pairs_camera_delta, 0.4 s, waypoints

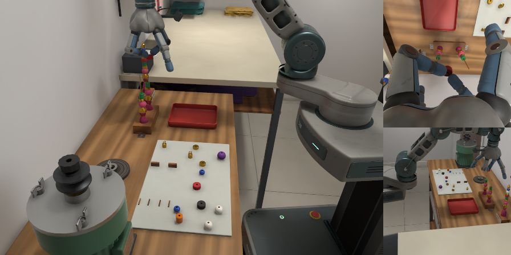R -133 -215 962, 1 86 51, -74 35 -58, 11, tips 0 -14 127, 101 0 153, 0 15 127, -102 0 153. Base. Camera 555, 1 -85 -53

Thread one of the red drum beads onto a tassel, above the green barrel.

position x=-17 y=+4 z=+37 rotation rx=+0.3 ry=+1.4 rz=+1.6 grip=-11 thumb thumb_x=+0 thumb_y=+1 thumb_z=-1 index index_x=+0 index_y=+0 index_z=+0 middle middle_x=+0 middle_y=-2 middle_z=-2 ring ring_x=+0 ring_y=+0 ring_z=+0 | base forward=+0 left=+0 turn_left=+0.0
